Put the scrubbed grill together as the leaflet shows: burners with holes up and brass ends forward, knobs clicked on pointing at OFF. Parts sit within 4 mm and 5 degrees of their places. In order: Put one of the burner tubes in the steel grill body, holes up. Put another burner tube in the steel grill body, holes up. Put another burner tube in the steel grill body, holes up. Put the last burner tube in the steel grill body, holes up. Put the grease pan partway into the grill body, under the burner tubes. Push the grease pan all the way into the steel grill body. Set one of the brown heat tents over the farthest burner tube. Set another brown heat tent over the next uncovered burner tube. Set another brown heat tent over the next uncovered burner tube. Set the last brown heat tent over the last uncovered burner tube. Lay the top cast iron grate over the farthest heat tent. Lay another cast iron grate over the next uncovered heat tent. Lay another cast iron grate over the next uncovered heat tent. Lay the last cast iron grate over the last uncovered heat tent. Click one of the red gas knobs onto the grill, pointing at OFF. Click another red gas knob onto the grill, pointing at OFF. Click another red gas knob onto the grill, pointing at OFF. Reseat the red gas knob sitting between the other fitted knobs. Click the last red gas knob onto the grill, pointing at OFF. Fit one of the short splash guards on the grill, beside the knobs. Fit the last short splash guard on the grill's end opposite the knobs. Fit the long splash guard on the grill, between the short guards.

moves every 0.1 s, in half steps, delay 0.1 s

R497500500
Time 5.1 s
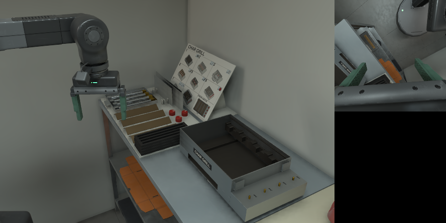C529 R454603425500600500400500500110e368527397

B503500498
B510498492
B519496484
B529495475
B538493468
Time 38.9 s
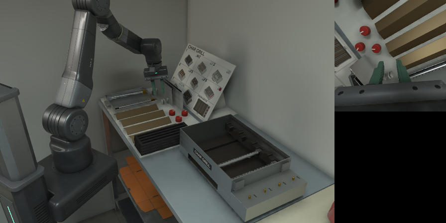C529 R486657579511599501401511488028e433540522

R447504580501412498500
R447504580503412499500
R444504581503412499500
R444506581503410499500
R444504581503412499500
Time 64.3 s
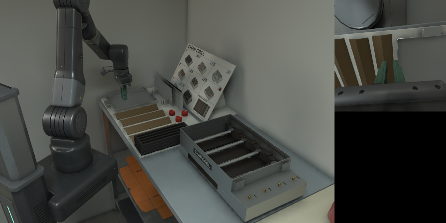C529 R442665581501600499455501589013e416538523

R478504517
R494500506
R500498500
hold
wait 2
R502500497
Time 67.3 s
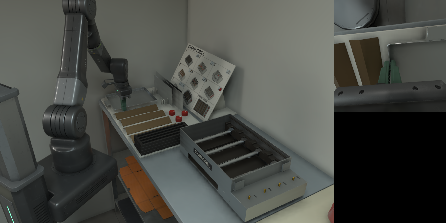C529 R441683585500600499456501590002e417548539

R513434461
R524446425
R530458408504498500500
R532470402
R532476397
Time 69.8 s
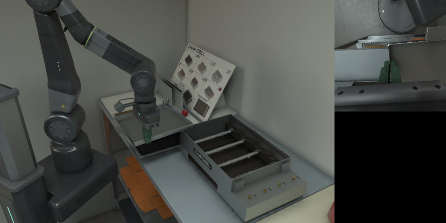C529 R482645457499600502449498586002e414527476

R534476398
R534478398
R534480398500498500500
R533492400
R531510403
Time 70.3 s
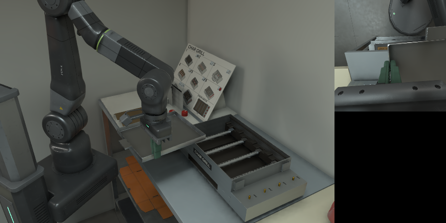C529 R491640429499600501448498585002e426528470

R527542420
R520574442501498498500
R512594470
R504602490
R500600500
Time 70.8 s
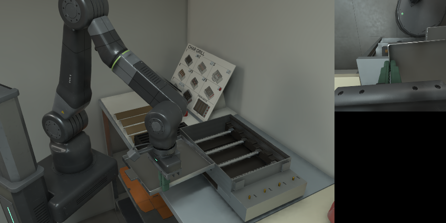C529 R496658412499600501447499585002e444535457

R501592503
R500572504
R498550503
R498526503
hold
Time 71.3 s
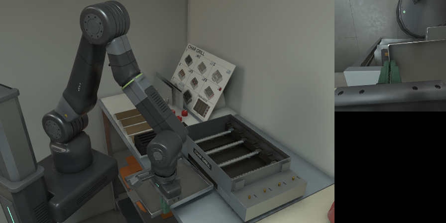C529 R496679412499600501447499585002e459543450

hold
hold
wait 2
R498498503504500500500
R497498505
hold
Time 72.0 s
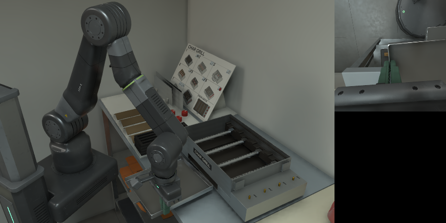C529 R496679413499600502447498585002e460544449

hold
hold
R507500507501500498500
R517504511502500497500
R520502513
R516498512
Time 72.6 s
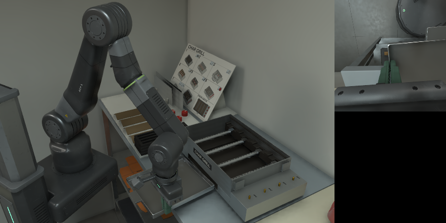C529 R498680414500600502447499585002e461544449

R509498508
R502498504
hold
hold
R507496497
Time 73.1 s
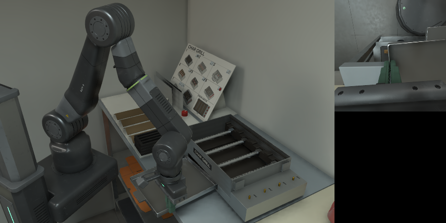C529 R500680415500600502447498585002e462545450

R514496497
R519498507503502499500
R524498522501506498500
R531498536500510500500
R538498545502514501500
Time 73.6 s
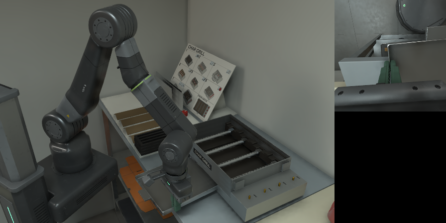C529 R506680417501600502449499586002e464546451

R546498546503510499500
R554498542503504499500
R559498538503502499500
R560498533
R553498529
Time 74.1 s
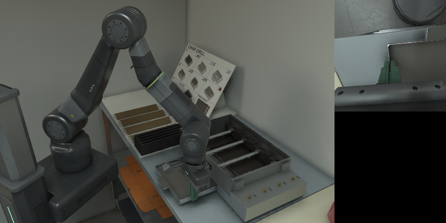C529 R520680429500600501455499589002e470549458

R542498524
R524496515
hold
hold
hold
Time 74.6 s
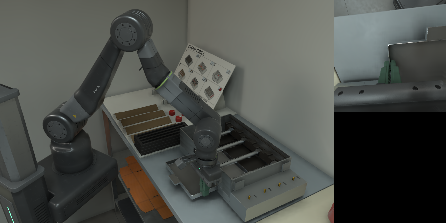C529 R528680433500600502455499589002e474551461

hold
hold
R497500501500500500510
hold
R499498502
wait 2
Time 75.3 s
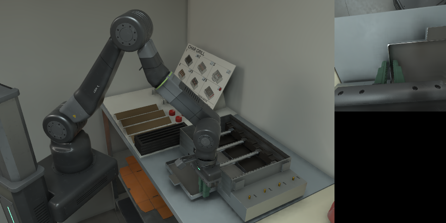C529 R528680433500600501455499589012e475551461

hold
hold
R497470501
R491444504501500498500
R456454517505500489500
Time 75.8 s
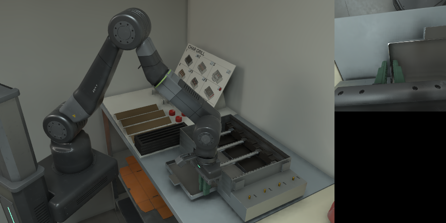C529 R528676433501600502455499589012e473550461

R417480530508500479500
R395494538512500474500
R393504538513500473500
R406514533511500476500
R426524527509500482500
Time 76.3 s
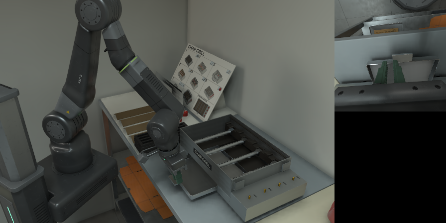C529 R504673441522597511455500589012e453537463

R459536516505500492500
R490540508
R519526515
R542508524
R550500529
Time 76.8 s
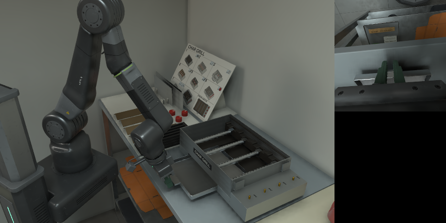C529 R500681445527595514455500589012e455539461

R554498530
R556498528
R552498526
R544498523501500498500
R535498520
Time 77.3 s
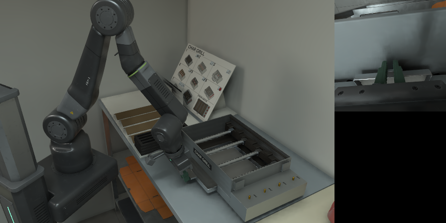C529 R515681453527595514455500589012e461542466

R525498516
R519498512
R515500510
R515500510
R508498505
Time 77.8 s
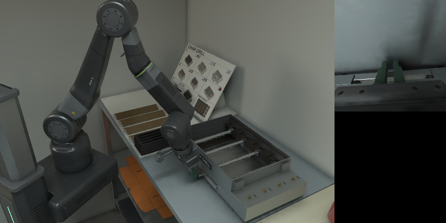C529 R521681456528595514455500589012e464543468

R502498501
hold
hold
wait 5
R479482492
R462462485500500500540
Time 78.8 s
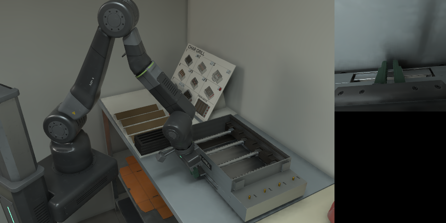C529 R522680456528595514455500589012e465543469

R464440501500500500540
R473430528499500502540
R462446564497500505540
R445474593496500507531
R438490605496500507500
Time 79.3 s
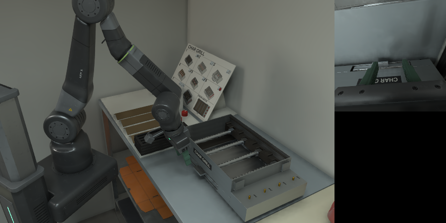C529 R511666464525596513455500589064e447534473

R437498607497500508500
R437502607497500508500
R435502606497500508500
R435500606498498506500
R437502607498498506500
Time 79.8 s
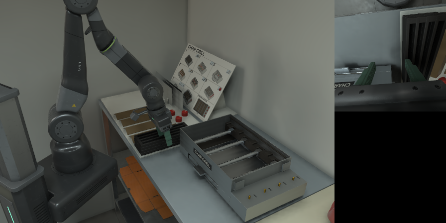C529 R494666494519598509455501589067e434530485

R437502607497500508500
R434502607499500509500
R436500608499500509500
R437502607499500509500
R437502607499500509500
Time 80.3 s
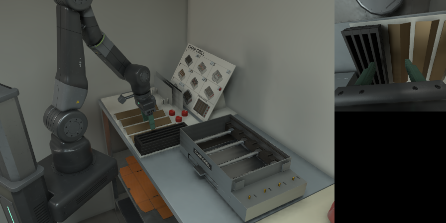C529 R476666523513599505455501589067e426530495

R437502607497500508500
R437502607497500508500
R437502607499500509500
R438500605499500509500
R440500602499500509500
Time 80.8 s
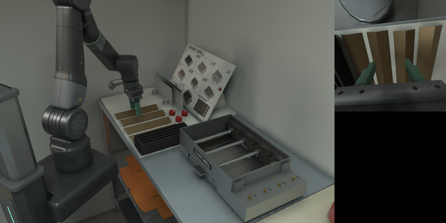C529 R459666552506600502455501589067e421532508

R445502591497498508500
R453502577497498508500
R467500560
R476500542500500504500
R486500522
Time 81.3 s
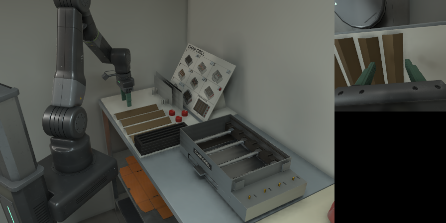C529 R447667573501600500455501589067e418537520

R496500507
hold
hold
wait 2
R502498497
hold
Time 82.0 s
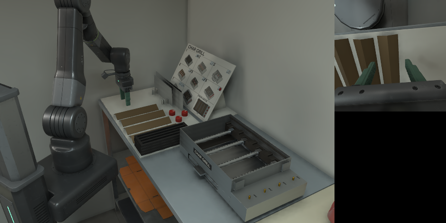C529 R445667575500600500454500589067e417538522

hold
hold
R516514505
R530532512
R540542519500502500500
R542544520
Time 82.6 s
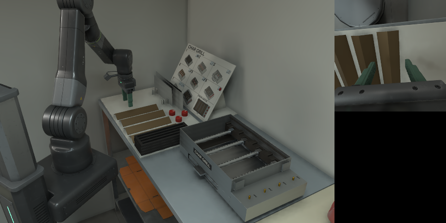C529 R449670576500600500454500589067e420540526

R535542515
R522540510
R511534505
R503530499
R499518497
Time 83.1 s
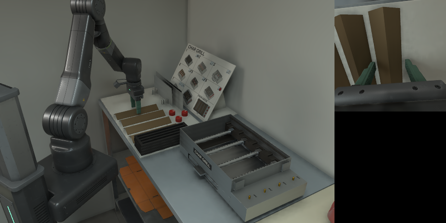C529 R457682581500600499455501589067e426547537

R499504497
hold
R499500497500500500460
R499500497500500500460
R499500497500500500460
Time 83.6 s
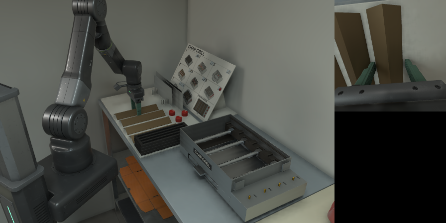C529 R457684580500600500455500589065e427549538

R501502498500500500460
R501500498500500500490
R501500498500500500490
R499500497500500500490
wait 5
R499470497
R502436497
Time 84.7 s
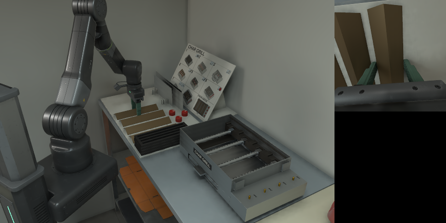C529 R457684580500600500455500589060e427549538

R509408486
R520400472
R547420445498500499500
R570448416497500498500
R581472402497500498500
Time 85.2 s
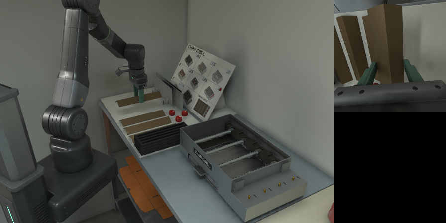C529 R465662571500600500455501589060e425538521

R584482397497500498500
R584486397497500498500
R584488397495500497500
R584488397495500497500
R583488399495500497500
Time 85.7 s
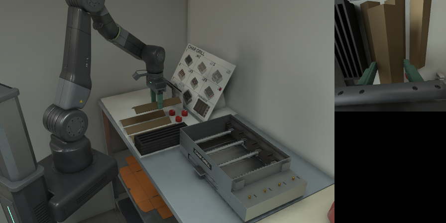C529 R488657544501600497455504589060e432534507

R583488399
R584488397497500498500
R586488398495500497500
R583488399495500497500
R583486399495500497500
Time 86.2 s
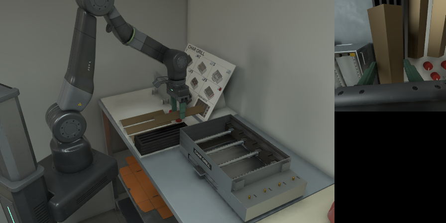C529 R511654516503600494455507589060e442535499

R584486397
R584488397497500498500
R585488400495500497500
R585488400495500497500
R583488399495500497500
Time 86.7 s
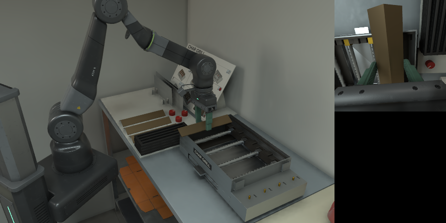C529 R535650488504600491455510589060e455539490

R583486399
R583486399495500497500
R583488399
R580492404497500498500
R572500413497500498500
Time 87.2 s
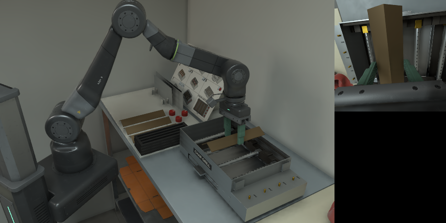C529 R558647460505599488455513589060e471547480

R558510428498500496500
R538524451498500496500
R522532473
R508520491
R499504497
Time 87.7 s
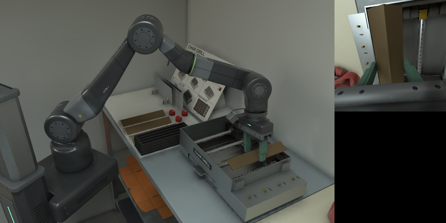C529 R570653446507599487456515588060e483557473

hold
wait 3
R496498502
hold
R496496502
hold
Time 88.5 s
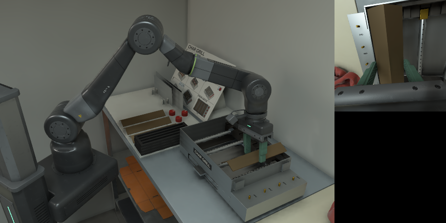C529 R570653446507599486456515588060e483558473

R497498501
hold
R497510501
R497530501
R498544499
R498546499
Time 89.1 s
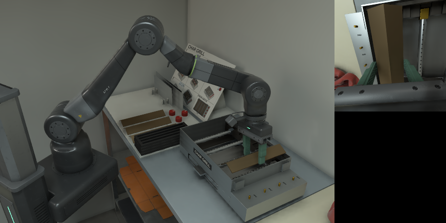C529 R570656446507599486456515588060e484559473

R497536501
R497524501502500501500
R497512501503500502500
R497504501506500502500
R497500501506500502500
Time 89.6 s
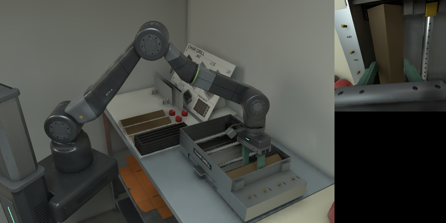C529 R570666446506599488456514589060e488562473

R497500501505500503500
R497500501505500503500
R497500501505500503500
R497500501504500500500
hold
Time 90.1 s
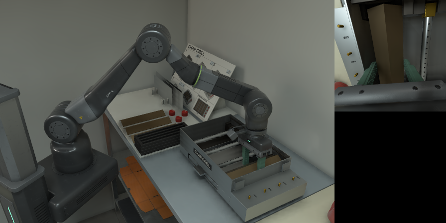C529 R570666446503600493455508589060e489564471

R497498501500500500500
hold
hold
R496498502500500500510
R495500504500500500505
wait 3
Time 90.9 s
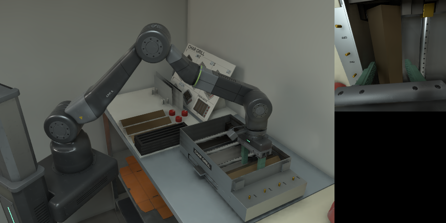C529 R569667447503600494455507589065e489564471

hold
hold
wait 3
R497470501497500498500
R496442502493500496500
R489430510493500496500
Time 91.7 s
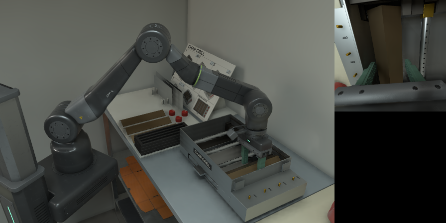C529 R570665447504600493455508589065e488562472

R478434519
R453454544
R425478569
R413492585502500501500
R409498587503500502500
